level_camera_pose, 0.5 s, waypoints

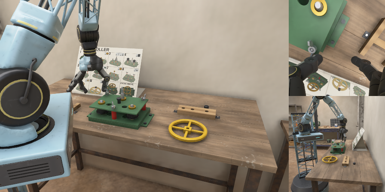R -262 403 1018, 1 100 0, -100 1 -10, 70, tips 0 -47 176, 30 122 159, 0 46 178, -30 124 157. Base. Camera 510, 0 40 92, 100 1 0
R434601504501600500400501490070t500500500i500500500m500500500r500500500 B500500500

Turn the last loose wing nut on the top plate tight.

R444601495501600500401501490072t500498500i500503497r500500501
